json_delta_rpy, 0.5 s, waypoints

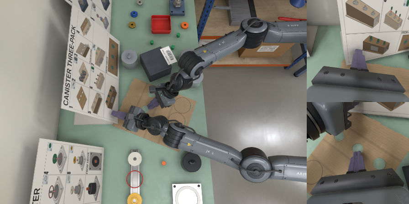R 739 29 19, 51 29 -81, 49 -87 0, 0. L 888 91 47, 89 -23 -40, -25 -97 0, 0. Base. Camera 722 328 954, 1 -32 -95, -99 -11 3

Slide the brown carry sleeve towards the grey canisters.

{"right": {"position": {"x": -2.9, "y": -0.7, "z": -13.4}, "rotation": {"roll": -0.3, "pitch": 0.7, "yaw": 0.0}, "grip": 0.05}, "left": {"position": {"x": -1.9, "y": 0.4, "z": -1.1}}}
